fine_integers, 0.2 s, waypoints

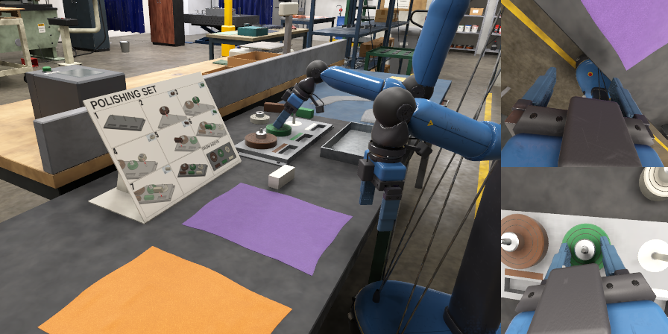R 522 -399 61, 50 -19 -85, -35 -94 0, 54. L 427 259 75, 0 0 -100, 0 -100 0, 94. Base. Camera 761 931 487, -9 -91 -41, -100 9 2
52206,-39940,6060,28801,-5191,8339,5382,42662,25876,7543,-31401,37,1,9400,0,0,0

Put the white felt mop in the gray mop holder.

52168,-39913,6102,28798,-5189,8342,5382,42612,25909,7561,-31405,37,-8,9400,-17,9,1
